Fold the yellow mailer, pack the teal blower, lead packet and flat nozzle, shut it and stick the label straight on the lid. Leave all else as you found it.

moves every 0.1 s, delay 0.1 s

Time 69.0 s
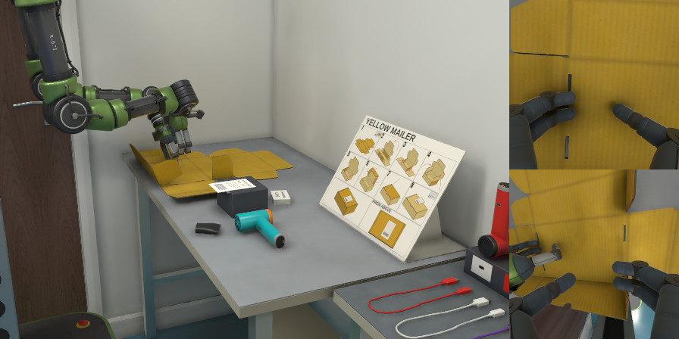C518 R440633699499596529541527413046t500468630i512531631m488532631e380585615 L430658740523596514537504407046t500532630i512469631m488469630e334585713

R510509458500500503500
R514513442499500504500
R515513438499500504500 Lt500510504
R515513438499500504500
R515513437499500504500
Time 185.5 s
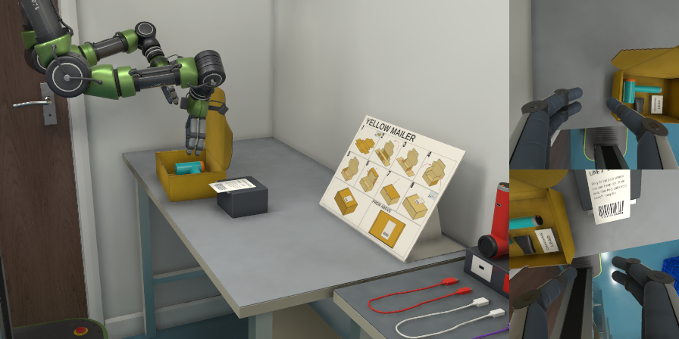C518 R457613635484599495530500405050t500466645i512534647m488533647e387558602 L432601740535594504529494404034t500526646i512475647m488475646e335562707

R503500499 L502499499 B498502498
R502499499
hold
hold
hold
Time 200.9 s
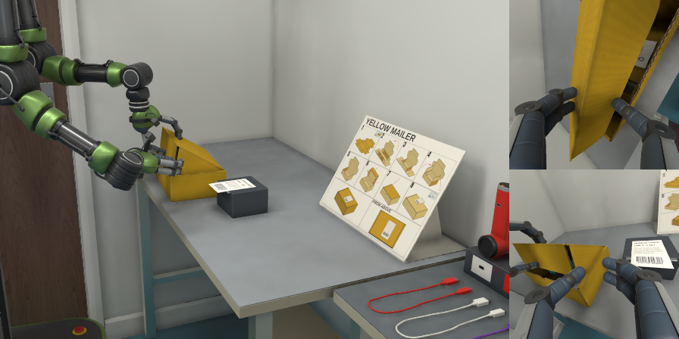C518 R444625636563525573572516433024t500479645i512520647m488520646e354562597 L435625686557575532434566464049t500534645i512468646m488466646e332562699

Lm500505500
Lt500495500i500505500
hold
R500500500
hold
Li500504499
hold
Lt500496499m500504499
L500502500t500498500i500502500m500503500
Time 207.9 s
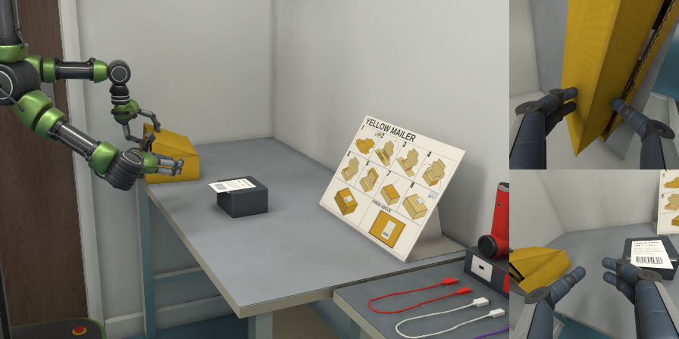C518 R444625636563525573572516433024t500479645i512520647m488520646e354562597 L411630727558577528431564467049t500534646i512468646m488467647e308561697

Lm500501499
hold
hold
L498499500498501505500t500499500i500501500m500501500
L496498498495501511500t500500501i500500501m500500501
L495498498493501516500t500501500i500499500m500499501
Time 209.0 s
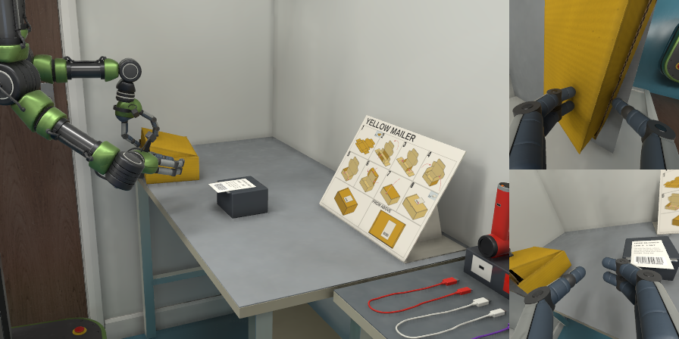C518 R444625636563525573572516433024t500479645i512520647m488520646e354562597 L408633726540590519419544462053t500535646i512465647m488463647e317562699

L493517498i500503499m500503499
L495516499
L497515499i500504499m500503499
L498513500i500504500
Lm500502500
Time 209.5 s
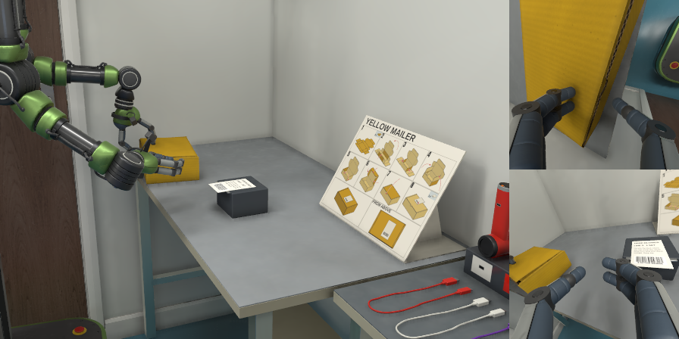C518 R444625636563525573572516433024t500479645i512520647m488520646e354562597 L405639725538590518418543462052t500535646i512466646m488465647e318562699

Li500504500
Lm500500501
L499502500i500505500
hold
R500500500498500498500 Li500506500
R504502497490500492500 L499504500
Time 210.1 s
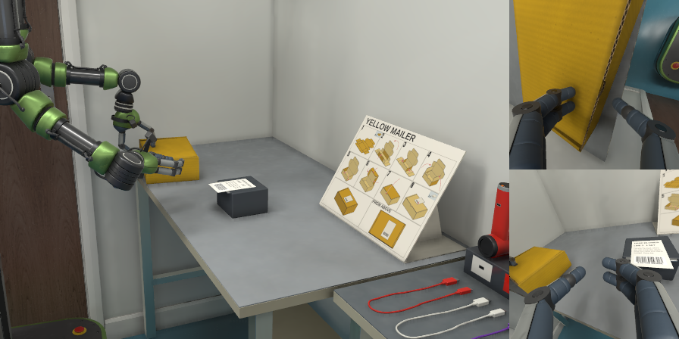C518 R444625636563525573572516433024t500479645i512520647m488520646e354562597 L405640725539590518418543462052t500535646i512465647m488465647e317562699

R508504493480499484500 L499506500
R511505490473499478500 L501507497i500506500
R512506490470499476500 L504507492i500507500
R513506490469500476500 L509506483499499502500
R513506490469500476500 L515506475499498502500
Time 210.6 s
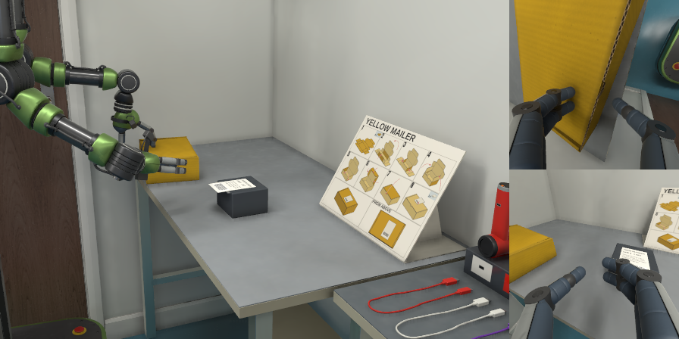C518 R448627633570530565572476435024t500479645i512520647m488520646e349562598 L406641724540590519419544462053t500535646i512465646m488464647e317562700

R514506489469499475500 L520506466499498502500i500509500m500502500
R514507489469499475500 L523506459499498502500
R514507489469499475500 L526506454499498502500i500510499
R513507489469500476500 L528506451499498503500m500503499
R513507489470500476500 L528506451499498503500i500507500m500504499
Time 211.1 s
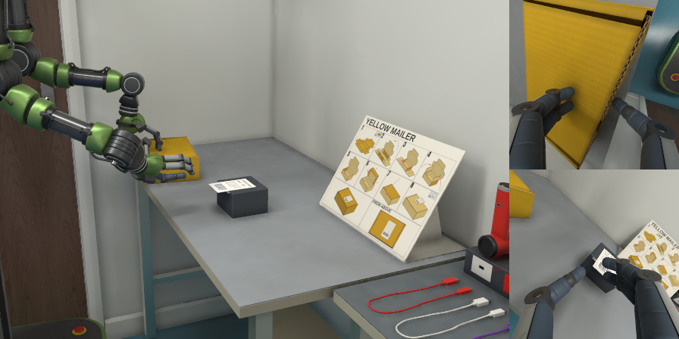C518 R454630628580529552554426459024t500479645i512520647m488520646e342561597 L414641710540589522421545458056t500537646i512463646m488462647e324562701

R514508489470500476500 L529506453498498502500t500493499i500506500m500505499
R516511489469500476500 L528505457498498502500t500490499
R518514491470500477500 L525505463498499502500m500506500
R520519496477500482500 L519504471i500508500
R520522501486500488500 L513502480498500502500
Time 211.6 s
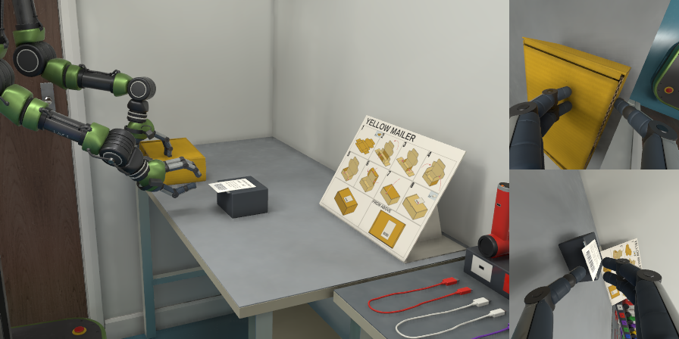C518 R460634624589520542523403499024t500479645i512520647m488520646e343561595 L424641693538590523423545455059t500536645i512460647m488461646e335562700

R514518502 L508491488
L506478495498499502500
L509468502495492502500
R499500500 L511466507491484503500t500503500i500501500m500501500
L515472512487476504500i500499500m500499500
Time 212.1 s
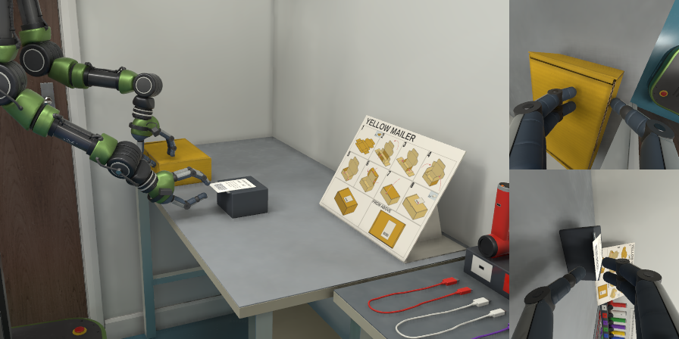C518 R465640624590517540516401507024t500479645i512520647m488520646e348562595 L428635689535591522424541450047t500532645i512467647m488467646e338562700

L518479514485471505500
L520484516484468505500
L520488517484467505500
L520490517483466505500
L520493517483466505500
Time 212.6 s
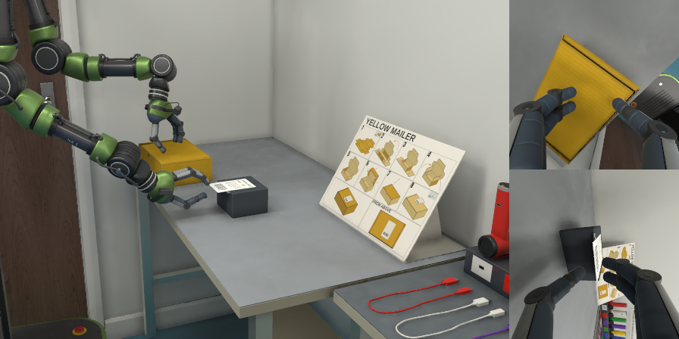C518 R465640624590517540516401507024t500479645i512520647m488520646e348562595 L436627695521597513452521415052t500535645i512466647m488466646e347560702

L520496516483466505500
L520500516484467505500
L519503516484467505500
L519505517484467504500
L519506517483467504500
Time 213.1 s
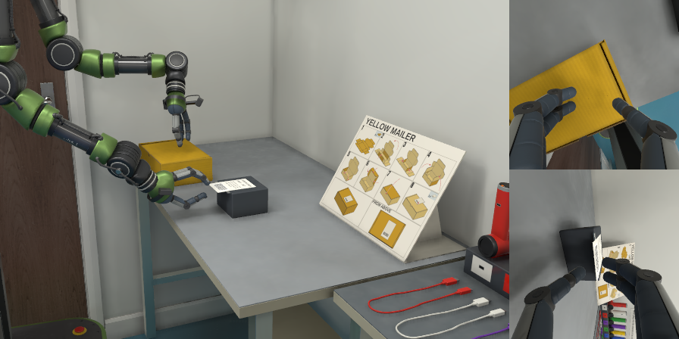C518 R465640624590517540516401507024t500479645i512520647m488520646e348562595 L444626702510599496499496400052t500535645i512466647m488466646e355557707

L518507516484469504500
L513504511489478503500
L506502506495488501500
hold
hold
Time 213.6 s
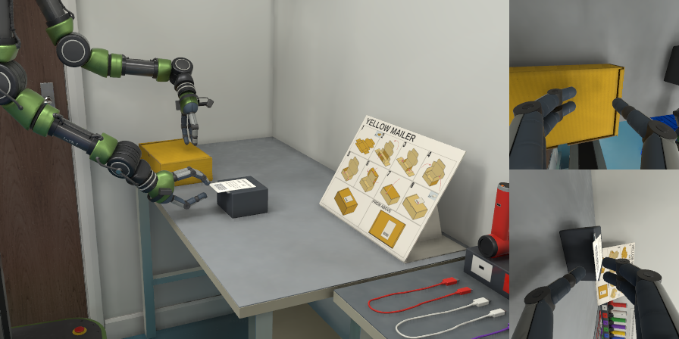C518 R465640624590517540516402507024t500479645i512520647m488520646e348562595 L450628706509598482533480408052t500535645i512466647m488466646e358556710

hold
hold
R504500502
R509500503
R513499505
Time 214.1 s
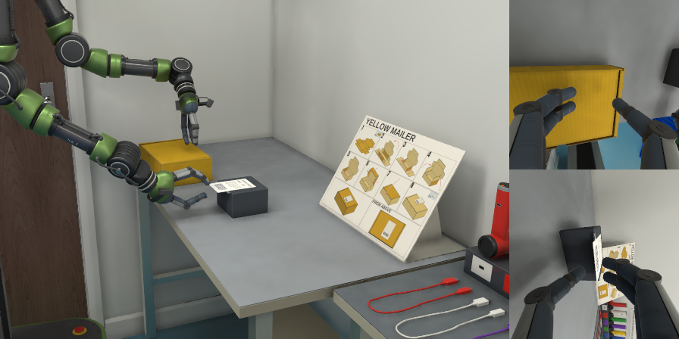C518 R465640624590517540516401507024t500479645i512520647m488520646e349562595 L450628706510598482534480408052t500535645i512466647m488466646e358556710

R513499505
R513499506
R512499505
hold
R503500502
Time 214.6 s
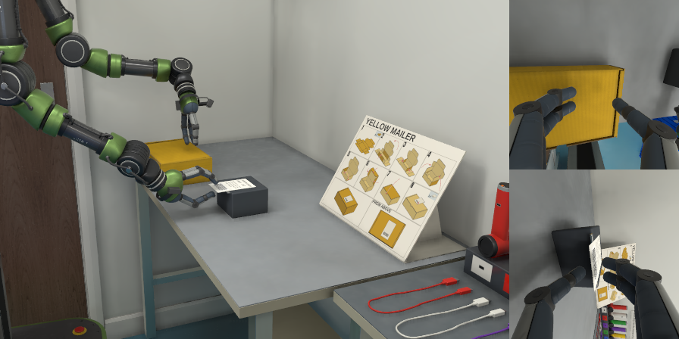C518 R471640627590517540516401507024t500479645i512520647m488520646e355562596 L450628706510598482533480408052t500535645i512466647m488466646e358556710

hold
hold
hold
Rt500504500i500496500m500497500 L494499508498499499500t500496500i500504500m500504500
Rt500505500i500495500m500496500 L488499516497499499500t500488500i500512500m500512500
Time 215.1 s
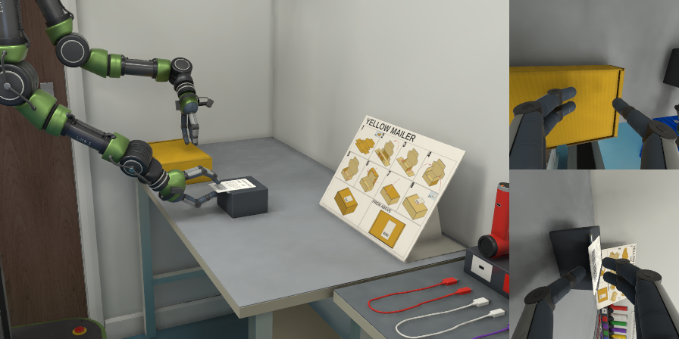C518 R472640627590517540516401507022t500480645i512519647m488519646e355562596 L450628707510598482534479408051t500535645i512467647m488467646e358556710

Rt500505500i500495500 L484499523496498498500i500512500
Rt500505500i500495500m500496500 L482499525496498498500t500488500i500512500m500512500
Rt500505500i500495500m500496500 L482499525496497498500t500489500i500511500m500511500
Rt500505500i500495500m500496500 L483499525496497499500t500497499i500503499m500503499
Rt500505500i500495500m500496500 L483499525496498499500t500498500i500503500m500502500
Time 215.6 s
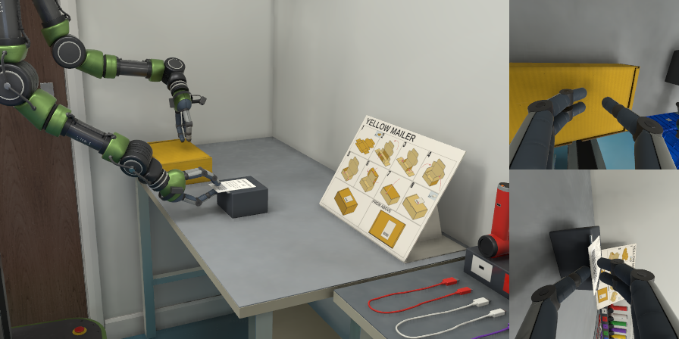C518 R472640627590517540516401507008t500488645i512512647m488513646e355562596 L443628717513596476536473411018t500518645i512483647m488483646e352558713

Rt500505500i500495500m500496500 L484499525496498499500t500498500i500502500m500502500
Rt500505500i500495500m500496500 L483499525496498498500t500493498i500506499m500506499
R499498499t500504500i500495500m500496500 L483499524496498498500t500500501i500501500m500501500
R498493499t500501500i500499500m500496501 L483499524496497498500t500496499i500504499m500503499
R498488499m500496500 L483499523496498499500t500500502i500500501m500500501
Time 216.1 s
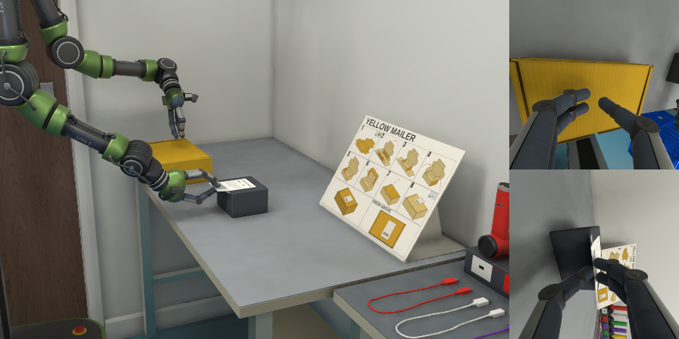C518 R472640627590517540516402507000t500492646i512508648m488508647e355562596 L437628728517594471538466414012t500515645i512486646m488485646e349558716

R498484499t500504498i500496498m500499499 L488499516t500497499i500503499m500503499
R497482499t500509496i500492497m500496498 L493499508t500501501i500499501m500500501
R498477499t500514493i500489495m500493496
R500475499t500514493i500489495m500491495
R501480500
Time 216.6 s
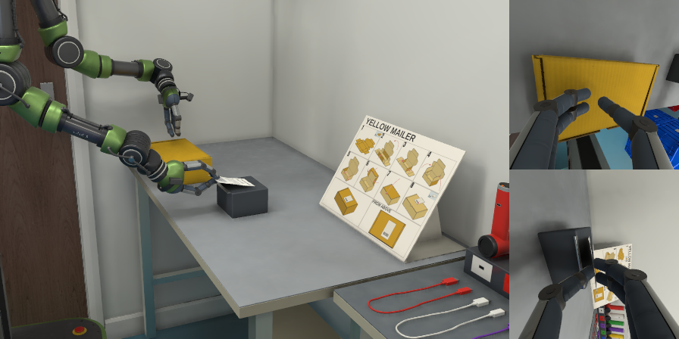C518 R471631627590517540516402507000t500494645i512506647m488507646e349562595 L434628732517593468539464415011t500515646i512486647m488486647e348558717

Rt500513494m500491496
hold
hold
hold
hold
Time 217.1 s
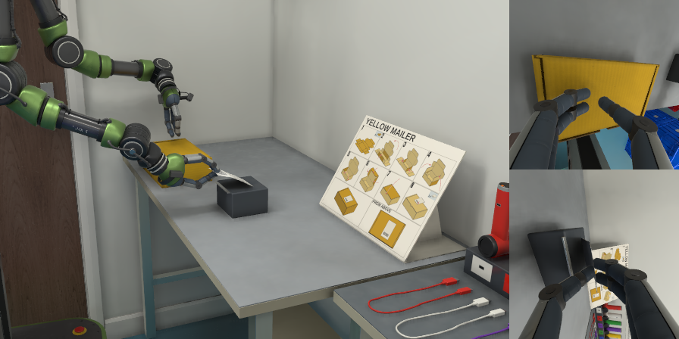C518 R472629627590517540516402507000t500494645i512506647m488507646e348562595 L434628732517593469539464415011t500515646i512486647m488486647e349558717

R493486511
R486475524
R478475538
R473484546499500500500
R470493551499499501500
R469496553
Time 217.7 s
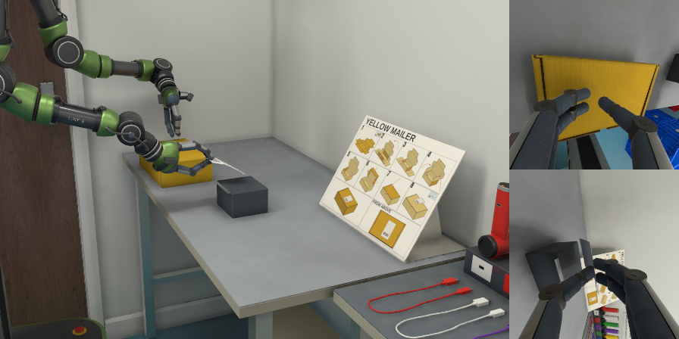C518 R465622640590518539516402508000t500494645i512506647m488507646e343561589 L434628732517593469539464415011t500515646i512486647m488486647e349558717

R469498552
R468498552
R469498552500499501500
R468498553
R469498553
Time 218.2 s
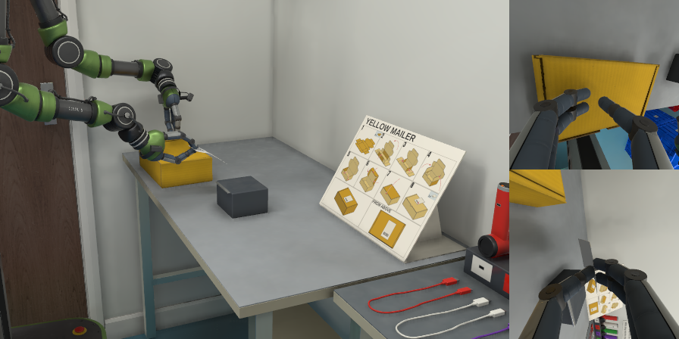C518 R452621663590519540517402508000t500494645i512506647m488507646e349561585 L434628732517593469539464415011t500515646i512486647m488486647e349558717

R468498553500499501500
R468499552
R469498552500499501500
R469498552500499501500
R469498552500499502500
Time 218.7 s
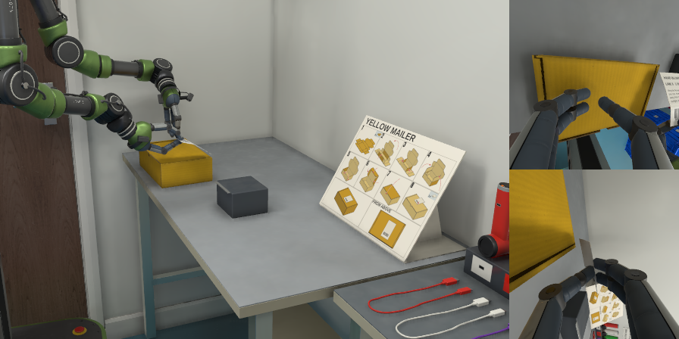C518 R439621686589520541518402509000t500494645i512506647m488507646e357562593 L434628732517593469539464415011t500515646i512486647m488486647e349558717

R468498552
R470500550499499502500
R476505538498499505500
R484512524496499508500
R492518510495499512500
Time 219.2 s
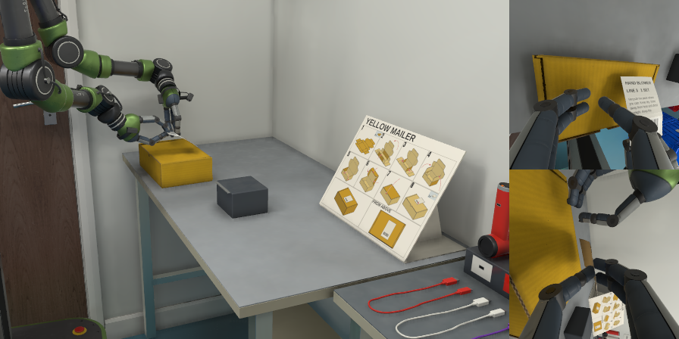C518 R427621706588524541522403510000t500494645i512506647m488507646e361562607 L434628732517593469539464415011t500515646i512486647m488486647e349558717

R497521503493500515500
R499518499491500519500
R500513499489500523500
R501508500488500525500
R502505501488500526500
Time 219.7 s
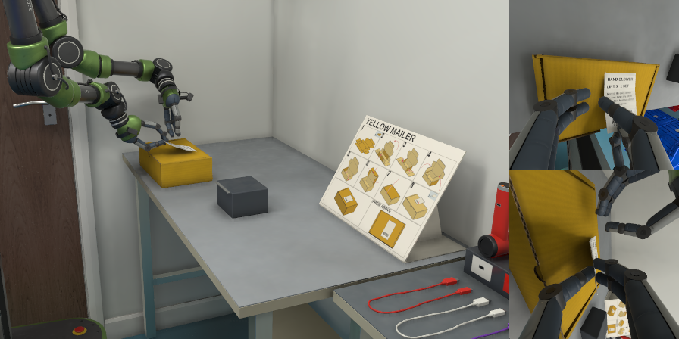C518 R425630707578551536546414522000t500494645i512506647m488507646e365561613 L434628732517593469539464415011t500515646i512486647m488486647e348558717

R503504502488500526500
R504503502489500524500
R503501501492500517500
hold
hold
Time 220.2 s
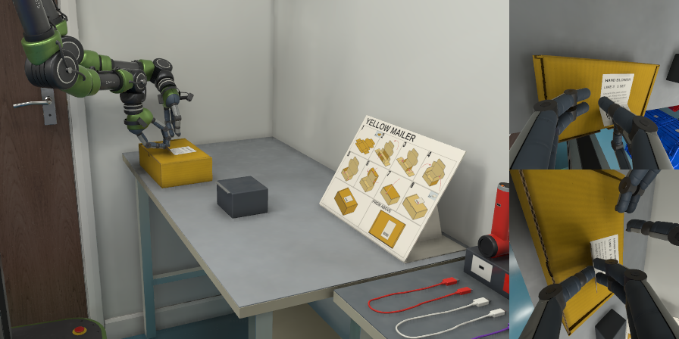C518 R426632708557578527570437533000t500494645i512506647m488507646e371557623 L434628732517593469539464415011t500515646i512486647m488486647e348558717

hold
R500500499
L501500497
R500500499500501500500 L506503484
R500500499500503500500 L512505469
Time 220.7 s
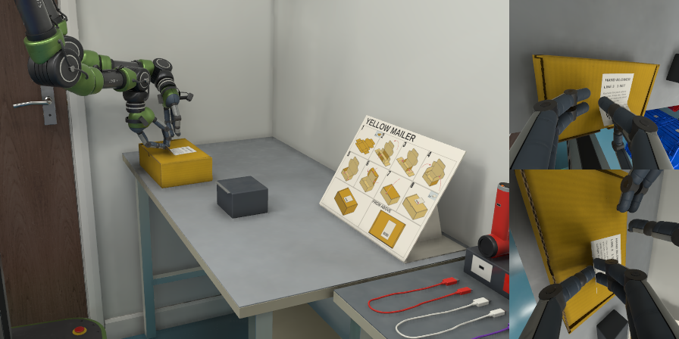C518 R426632708556579526571438534000t500494645i512506647m488507646e372557624 L434628732517593469539464415011t500515646i512486647m488486647e349558717

L517507457
L518508454
L515511460
L511514470
L506516482
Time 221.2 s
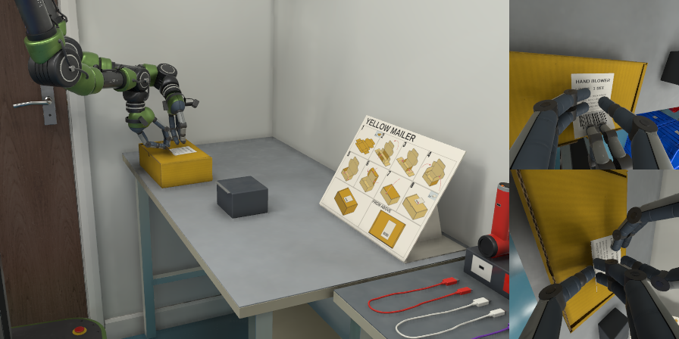C518 R426632708556579525572438532000t500494645i512506647m488507646e372557624 L441632715517594469539465415011t500515646i512486647m488486647e350558713

L502516491
L500511497
hold
Li500497501
Li500495502m500496502
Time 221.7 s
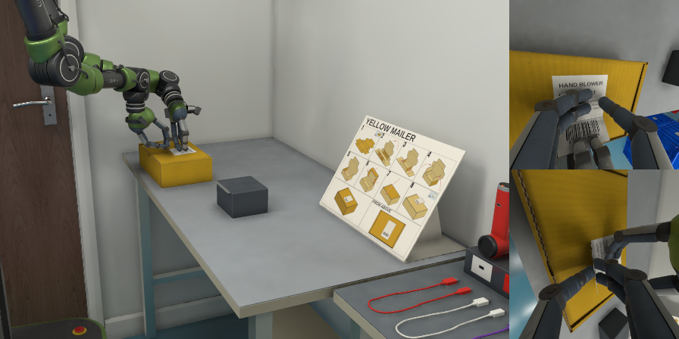C518 R426632708557579525572438532000t500494645i512506647m488507646e372557624 L442636713517593469539464415008t500515646i512490645m488489645e352558713

L499504498m500495502
Rt500509496i500492497m500493497 Li500494503
Rt500503499i500497499m500497499 Li500493503m500494503
Rt500499500i500501500m500501500 Li500492503m500493503
Rt500498500i500502500m500502500 Lm500492503
Rt500497500i500503500m500504500 Li500491503
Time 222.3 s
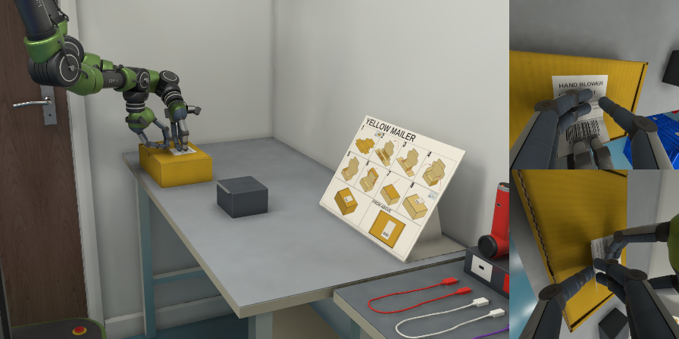C518 R426632708557579525572438532000t500493645i512507647m488508646e372557624 L442636713517593469539464415008t500515646i512489645m488489645e352558713

Rt500496500i500504500m500505500 Lm500491504
Rt500485500i500512500m500512500 Li500490504
Rt500483500i500512500 Lm500491504
Rt500484499m500507500 Li500490504m500490504
Rt500490499 Li500489504
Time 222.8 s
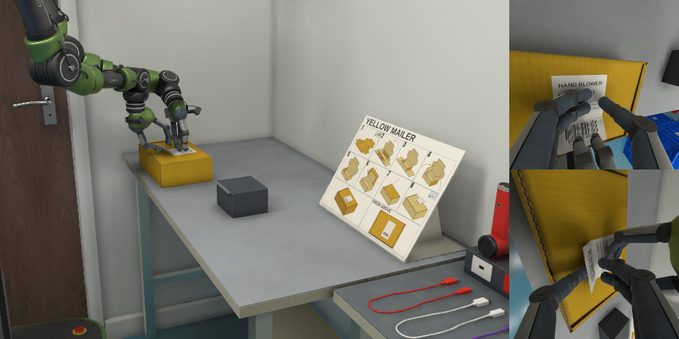C518 R427632708557579525572438532024t500478646i512518647m488519646e372557624 L442635712517593469539464415009t500515646i512488646m488488646e352558713

Lm500490504
R496498499t500497500 Li500488504m500489504
R496498498t500499500
R494497497t500501500 Lm500488504
R493497497t500502500 Li500487505
